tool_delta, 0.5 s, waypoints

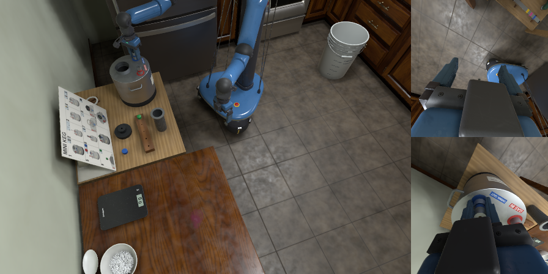R -421 1021 1178, 0 100 1, 88 0 -48, 28. L 62 1158 861, 0 100 0, -61 0 79, 94. Base. Camera 1250, -2 85 53, 100 3 0

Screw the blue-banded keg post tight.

R500500500500500500510 L500500500 B500500500
